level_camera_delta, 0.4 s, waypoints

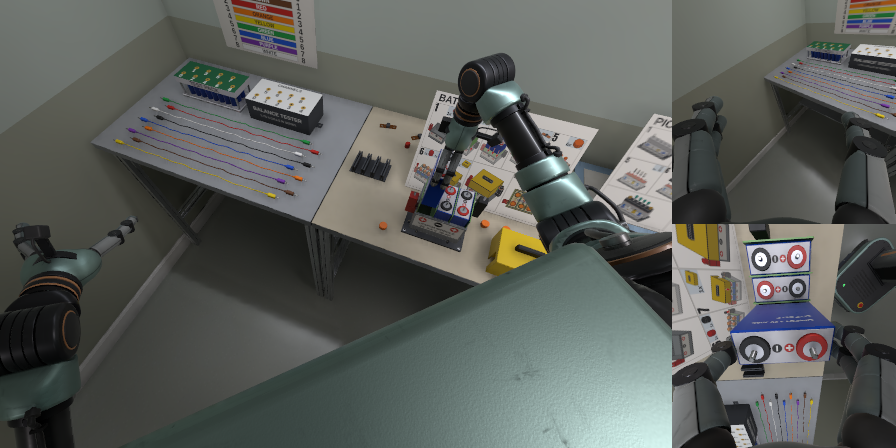R 268 561 501, 0 100 0, -39 -1 -92, 93, tips 0 -56 146, 12 54 147, -12 54 147. L -446 452 261, -40 37 84, 91 25 32, 126, tips 0 75 145, 12 -74 147, -12 -74 147. Base. Camera 800, 0 86 51, 100 0 0

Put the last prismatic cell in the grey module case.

R500505500500500500485t500539495i500469498m500468498 L500500499500500500500 B500500500
